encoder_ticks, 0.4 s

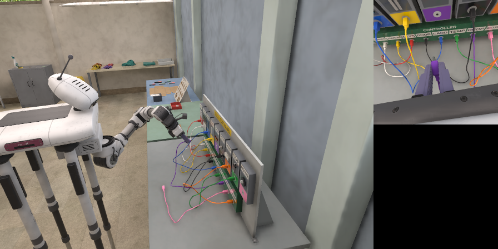R joints -49 107 57 121 93 100 -75, 687 -93 273, 58 1 -81, 1 -100 0, 13. Torso joints 565. Base. Camera 375 -1157 879, 26 87 -42, 95 -30 -4
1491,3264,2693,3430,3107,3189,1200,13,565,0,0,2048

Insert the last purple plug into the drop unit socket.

1539,3193,2795,3326,3216,3084,1363,0,565,0,0,2048
